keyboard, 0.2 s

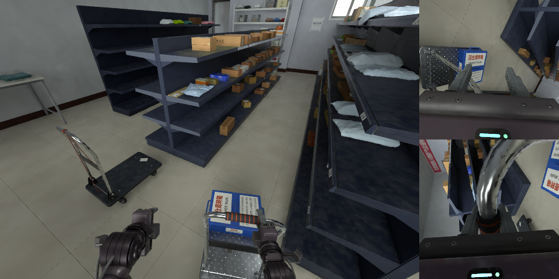R 197 628 373, 1 18 98, -2 98 -18, 32. L -190 552 311, 0 70 71, 0 -71 70, 60. Base. Head 0 34. Camera 1424, 0 57 82, 100 0 0

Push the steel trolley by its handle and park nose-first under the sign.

R> x32 B 32 14 -0.7
